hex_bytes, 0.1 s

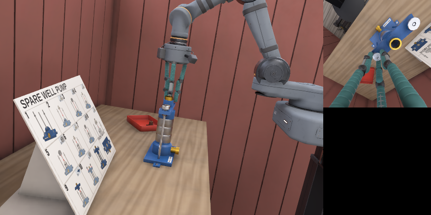R 60 199 1030, 0 100 0, -19 0 -98, 28. Base. Camera 410, 3 23 97, 99 -13 0

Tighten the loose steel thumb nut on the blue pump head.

7FE8028047FF7FEA6CDBB800800800
